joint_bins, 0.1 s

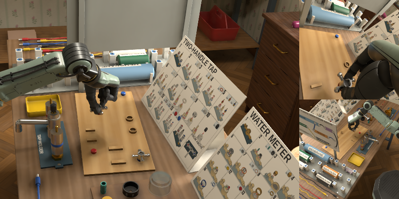R joints -7 13 100 26 -85 -42, 596 170 134, 2 0 -100, 59 80 1, 4, tips 16 40 148, 23 73 150, 9 54 76, -13 52 67. Torso joints 757. Base. Camera 620 -978 929, 10 83 -55, 99 -6 9

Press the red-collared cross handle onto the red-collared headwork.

125 121 142 128 123 133 0 129 128 128 128 128 128 128 128 128 128 128 128 128 128 128 128
